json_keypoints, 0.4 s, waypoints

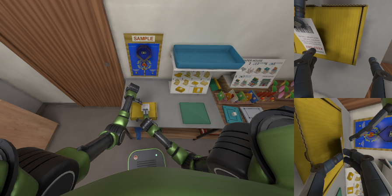R 486 -33 906, 92 -2 -40, 40 -1 92, 0, tips 0 -7 145, 12 6 146, -12 7 146. L 573 69 901, -2 -22 -98, 8 97 -22, 126, tips 0 75 145, 12 -74 147, -12 -74 146. Base. Head -6 57. Camera 103 -7 1725, 54 -5 -84, -10 -99 0
{"right": {"points": [376.2, -29.7, 953.6, 482.2, -32.4, 896.5, 490.1, -32.7, 914.9], "thumb": [0.0, -6.6, 144.6], "index": [11.5, 6.3, 146.3], "middle": [-11.5, 6.6, 146.4]}, "left": {"points": [575.5, 95.3, 1017.7, 578.9, 140.4, 884.7, 566.6, -1.6, 916.4], "thumb": [0.0, 75.1, 145.3], "index": [11.5, -74.0, 146.8], "middle": [-11.5, -73.9, 146.5]}, "base": [0.0, 0.0, 0.000], "head": [-0.100, 1.000]}

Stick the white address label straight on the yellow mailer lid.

{"right": {"points": [373.1, -28.4, 947.7, 474.4, -31.4, 882.6, 483.8, -31.5, 900.4], "thumb": [0.0, 0.9, 141.2], "index": [11.5, -0.7, 143.3], "middle": [-11.5, 0.0, 143.4]}, "left": {"points": [566.8, 71.7, 984.6, 571.3, 122.6, 853.7, 558.9, -20.8, 879.1], "thumb": [0.0, 74.7, 145.3], "index": [11.5, -73.9, 146.9], "middle": [-11.5, -73.8, 146.6]}, "base": [0.0, -0.1, 0.000], "head": [-0.098, 1.000]}
